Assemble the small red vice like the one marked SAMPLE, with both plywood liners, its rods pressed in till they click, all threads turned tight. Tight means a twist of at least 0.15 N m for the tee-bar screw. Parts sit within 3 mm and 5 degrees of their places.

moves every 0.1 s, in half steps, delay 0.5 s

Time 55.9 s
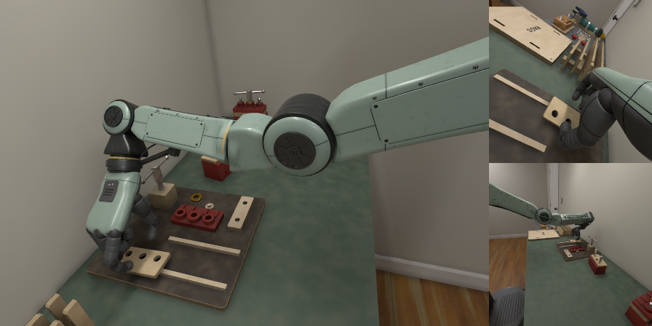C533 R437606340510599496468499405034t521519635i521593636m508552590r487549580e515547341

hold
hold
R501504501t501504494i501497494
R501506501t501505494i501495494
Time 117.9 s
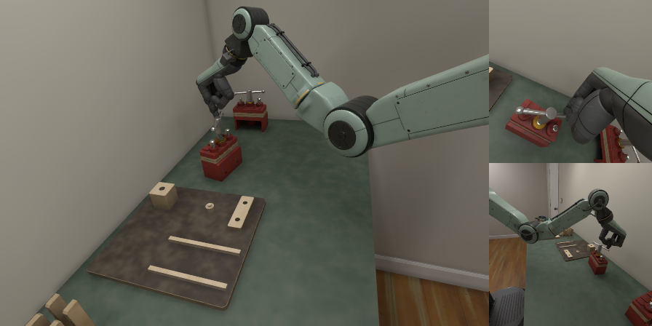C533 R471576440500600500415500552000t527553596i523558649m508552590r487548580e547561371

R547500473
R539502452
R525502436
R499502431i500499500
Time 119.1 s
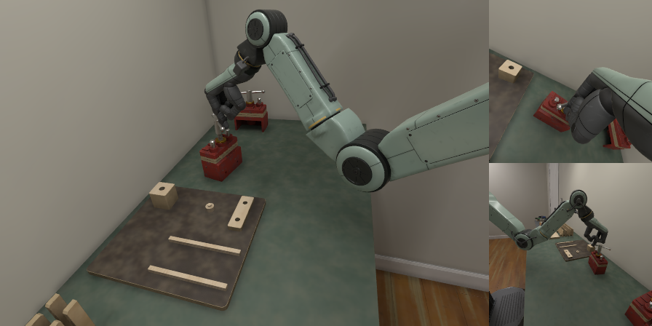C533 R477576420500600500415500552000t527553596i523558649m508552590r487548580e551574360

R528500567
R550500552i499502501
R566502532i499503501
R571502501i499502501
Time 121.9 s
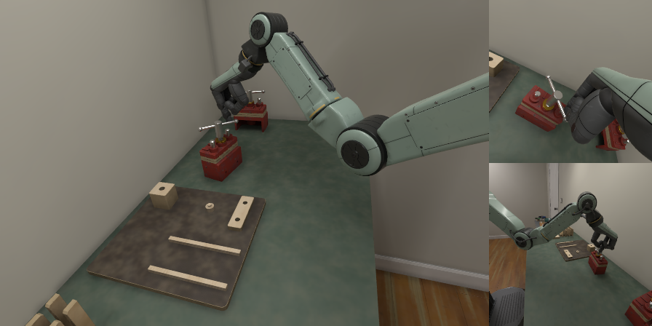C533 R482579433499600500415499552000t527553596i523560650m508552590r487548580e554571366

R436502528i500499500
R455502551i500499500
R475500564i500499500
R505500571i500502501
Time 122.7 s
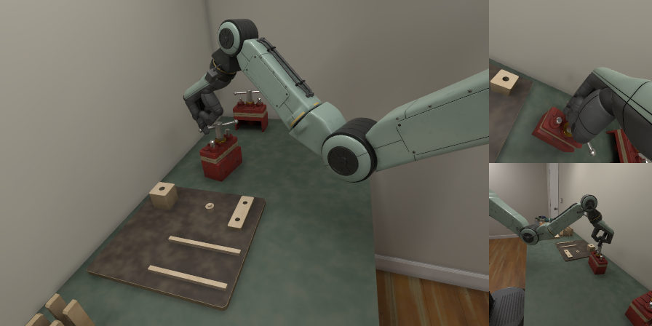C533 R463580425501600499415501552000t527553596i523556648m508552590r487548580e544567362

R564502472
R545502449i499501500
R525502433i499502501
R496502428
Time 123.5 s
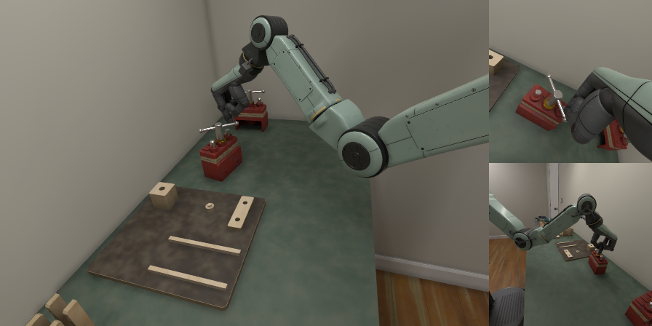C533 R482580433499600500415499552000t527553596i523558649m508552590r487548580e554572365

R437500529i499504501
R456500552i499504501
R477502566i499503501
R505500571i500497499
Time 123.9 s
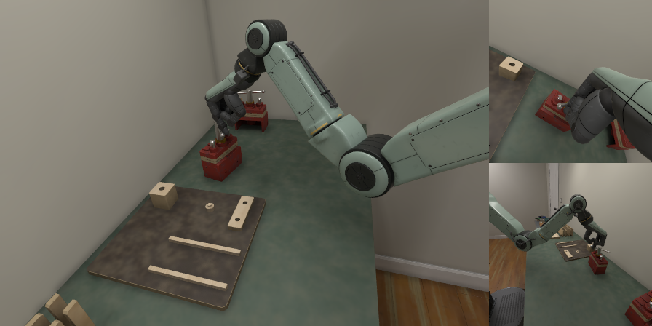C533 R477581420500600500415500552000t527553596i523558649m508552590r487548580e552576358

R529500566
R541500547i500496499
R543500530i499502501
R537500513i500501500
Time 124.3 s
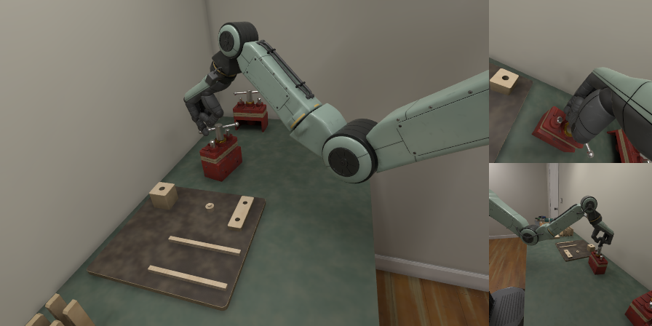C533 R463581425501600499415501552000t527553596i523560649m508552590r487548580e544567362

R530500503i500498499
R524502498
R518500495i500502501
R514500497i500501500
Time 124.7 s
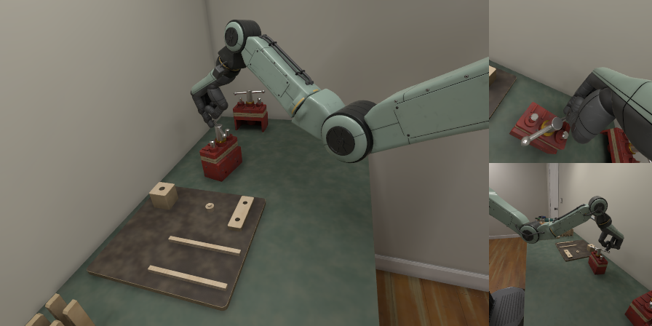C533 R467582438500600499415501552000t527553596i523558649m508552590r487548580e546563369

R513502498
Ri500495498
R506500500i501492498
Ri501491497
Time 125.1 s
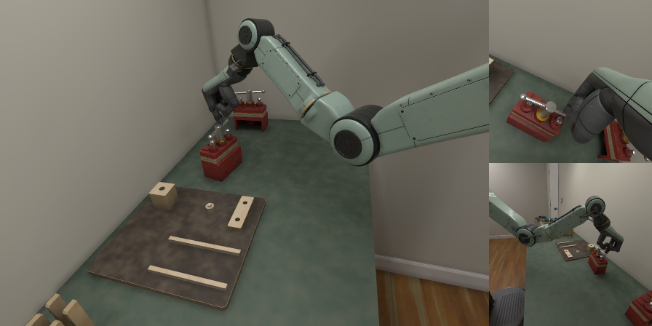C533 R474582439500600500415500552000t527553596i523559649m508552590r487548580e550566369

hold
hold
Ri502490497
Ri502489496
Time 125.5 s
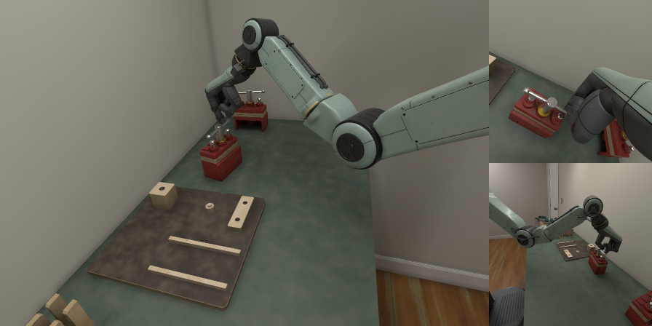C533 R476582439500600500415500552000t527553596i522564650m508552590r487548580e551567369

R506498497i502487496
R508500497i502488495
Ri502487495
Ri502487494
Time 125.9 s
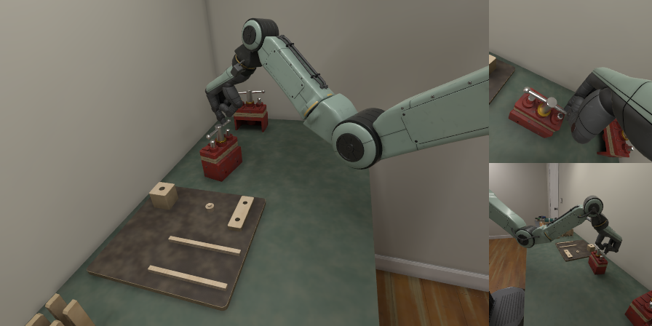C533 R476582439500600500415500552000t527553596i522562650m508552590r487548580e551567369

Ri502487494
Ri502490495
Ri502491496
Ri500491496
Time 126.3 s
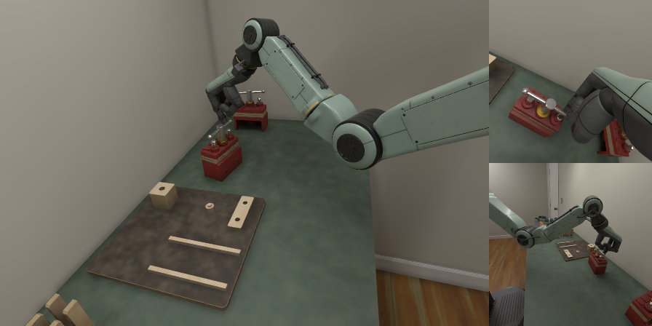C533 R477582439500600500415500552000t527553596i523558649m508552590r487548580e552567369

Ri501494497
R500498500i501495497
R496498502
R490498502
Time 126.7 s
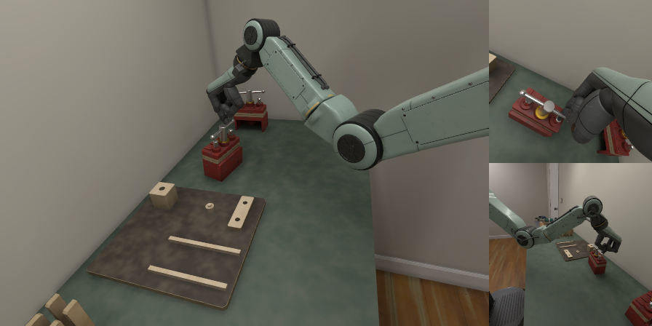C533 R477582439500600500415500552000t527553596i526551646m508552590r487548580e552568368

R490496502
R492496500
R490496499
R490496499
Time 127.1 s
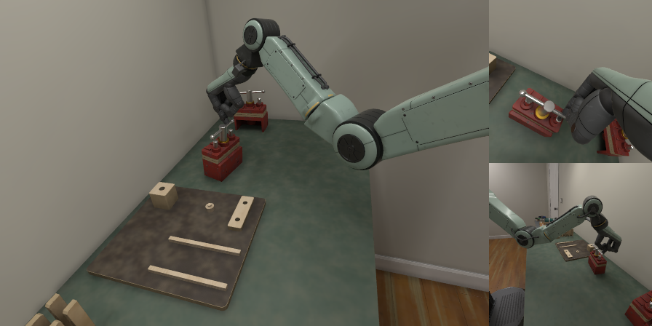C533 R477582439500600500415500552000t527553596i525551646m508552590r487548580e552567369

R490496499i501492497
R489498498i501493497
R486500498
R490488499i499502501
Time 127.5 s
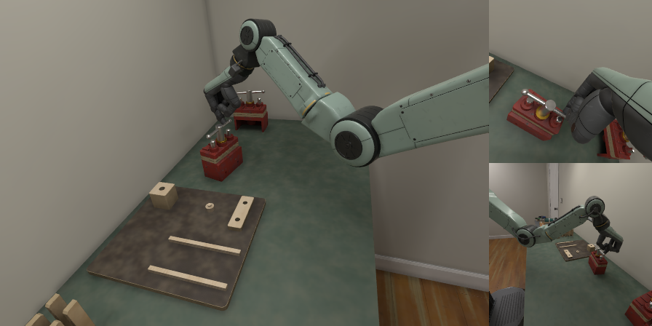C533 R475582440500600500415500552000t527553596i524554647m508552590r487548580e550566369

R497470500i498509504
R507454493i498509504
R515444484i499506502
R527446471
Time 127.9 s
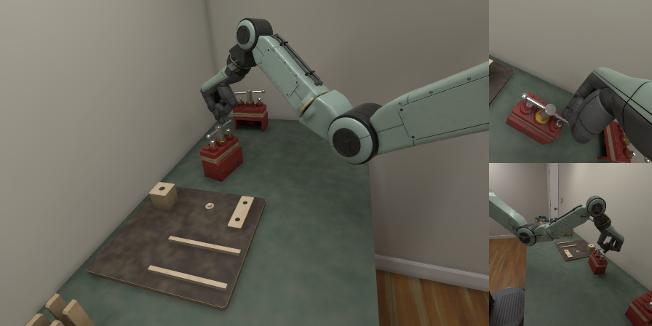C533 R473582440500600500415500552000t527553596i525548645m508552590r487548580e549564369

R540452458
R541466459
R533478468
R518490481
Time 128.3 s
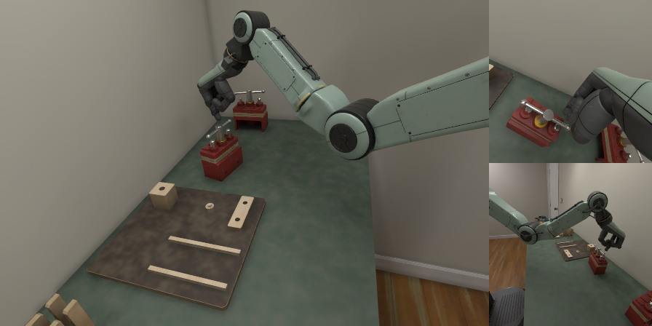C533 R472576439500600500415500552000t527553596i523556648m508552590r487548580e548562370

R505498494
hold
hold
hold
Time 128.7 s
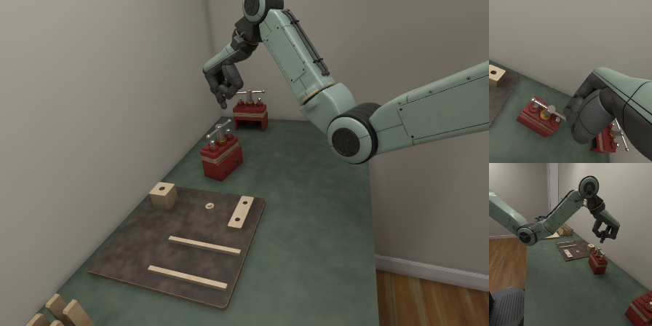C533 R479566431499600501415499552000t527553596i523557649m508552590r487548580e549565369

Rt500501505i499507502m500500502
Rt499497523i498526505m499503518r500498509
Rt495475547i498548504m498520543r499506537
Rt493442547i502557500m497557555r497535560
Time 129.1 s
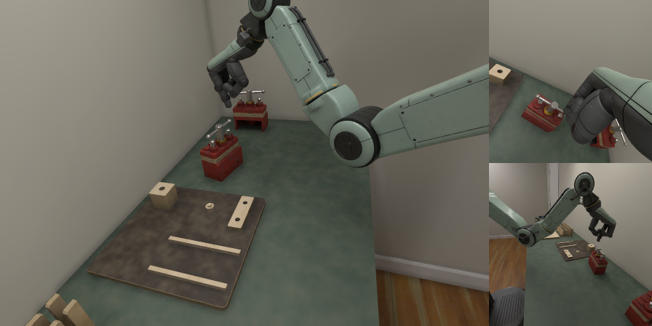C533 R482564429500600500415500552000t527553596i523557649m508552590r487548580e550566369

Rt494438528i504542498m498567541r498567555
Rt497461507i502529494m499545518r499565530
Rt499482497i504513496m500524501r499541506
Ri503507498m500510499r500522498
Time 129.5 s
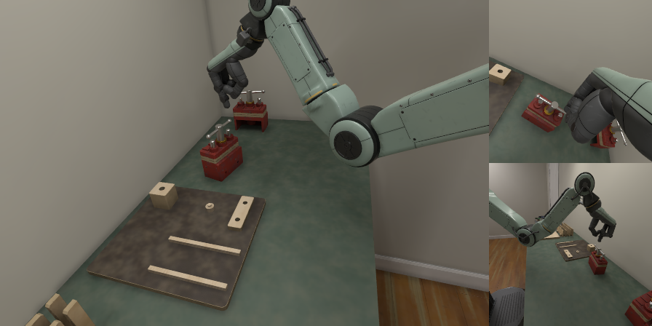C533 R482564429500600500415500552000t527552610i522569652m507553600r487547585e550566369

hold
hold
hold
hold
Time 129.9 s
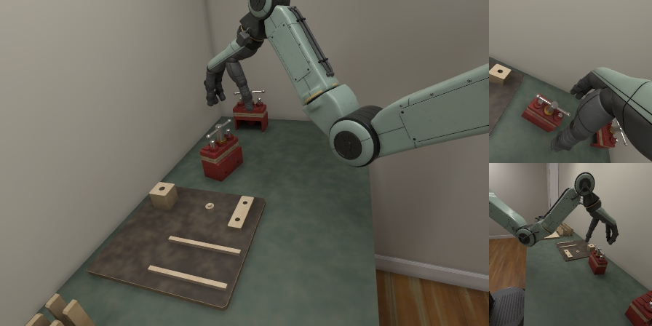C533 R482564429500600500415500552107t520492649i525620650m505616650r484611647e550566369

hold
hold
hold
hold
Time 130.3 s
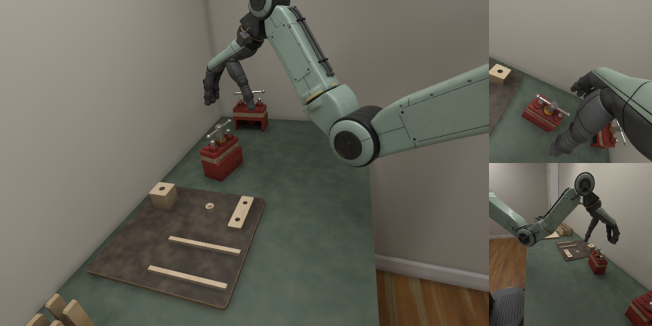C533 R482564429500600500415500552115t520487647i528625649m505625649r484626645e550566369

hold
hold
hold
hold
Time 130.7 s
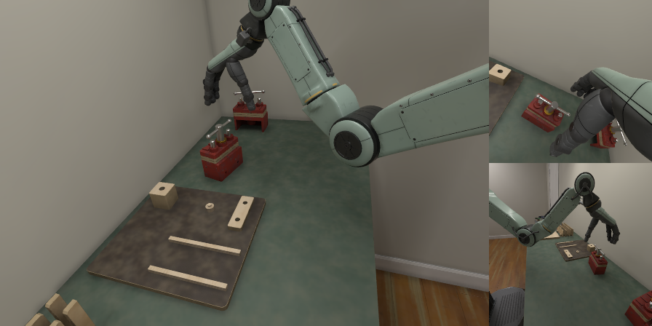C533 R482564429500600500415500552115t519487647i528625649m505625649r484626645e550566369

hold
hold
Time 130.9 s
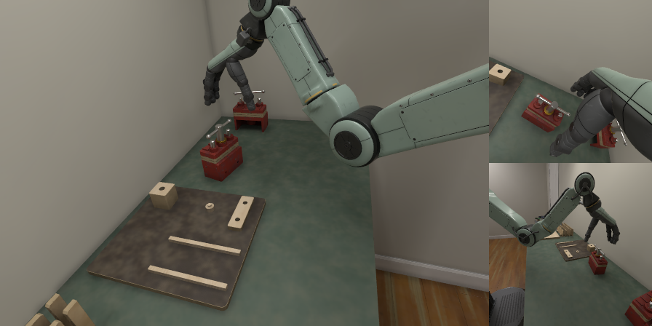C533 R482564429500600500415500552115t519487647i528625649m505625649r484626645e550566369

hold
hold
hold
hold
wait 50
done
